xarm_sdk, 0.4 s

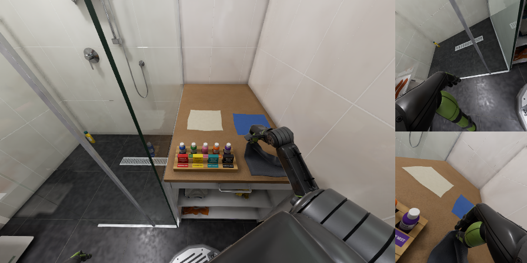R 399 -505 926, 21 -11 -97, 87 -44 24, 0, tips 12 36 124, 22 50 126, 3 49 126, -13 47 122, -28 49 110. L 281 320 724, -17 1 -99, -99 0 17, 96, tips 15 12 123, 21 -106 124, 4 -106 125, -13 -107 122, -28 -104 102. Base. Head -27 42. Camera 95 -39 1421, 66 -34 -67, -45 -89 0
right.set_servo_cartesian([399.3, -505.4, 926.3, 166.4, 0.1, 63.2])
right.set_gripper_position(0)
right.move_thumb(11.5, 36.4, 123.8)
right.move_index(22.0, 50.0, 125.6)
right.move_middle(2.6, 48.9, 126.5)
right.move_ring(-12.6, 46.8, 121.8)
right.move_little(-27.9, 48.9, 109.5)
left.set_servo_cartesian([280.6, 320.0, 724.1, 170.1, 0.3, -90.0])
left.set_gripper_position(850)
left.move_thumb(15.0, 12.0, 123.1)
left.move_index(21.1, -105.7, 124.2)
left.move_middle(4.0, -106.2, 125.3)
left.move_ring(-12.6, -106.9, 121.5)
left.move_little(-28.2, -104.4, 102.2)
base.move(0.0, 0.0, 0.0)
head.move(-27.0, 41.9)

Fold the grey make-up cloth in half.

right.set_servo_cartesian([400.8, -506.7, 927.5, 166.5, 0.1, 63.2])
right.move_thumb(19.3, 69.9, 107.5)
right.move_index(19.0, 28.5, 115.7)
right.move_middle(5.2, 37.2, 119.8)
right.move_ring(-12.6, 46.7, 121.8)
right.move_little(-27.8, 48.9, 109.5)
left.set_servo_cartesian([280.4, 320.2, 724.1, 170.1, 0.3, -90.0])
base.move(0.1, -0.2, 0.0)
head.move(-27.1, 41.8)
